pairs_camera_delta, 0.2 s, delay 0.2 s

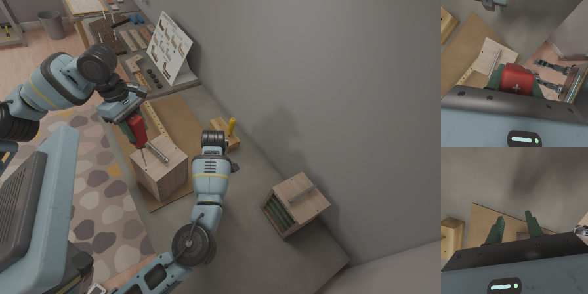R -19 117 873, 1 65 76, -41 70 -59, 44. L -243 -45 664, 19 71 68, -47 67 -57, 42. Base. Camera 944, 11 -60 -79

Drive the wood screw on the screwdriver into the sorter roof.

R: position x=+0 y=+0 z=+0 rotation rx=-0.1 ry=+0.0 rz=+0.0 | L: position x=-6 y=+10 z=+13 grip=-10 | base forward=+0 left=+0 turn_left=+0.0
